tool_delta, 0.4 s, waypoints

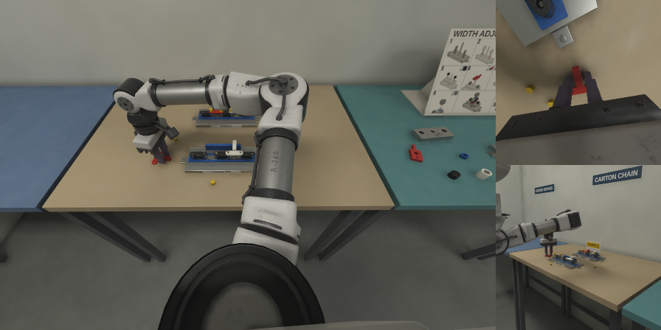R -280 490 427, -1 100 0, -17 0 -99, 24. Camera 505, 0 78 62, 100 0 0

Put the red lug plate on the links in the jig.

R500500501500500500476
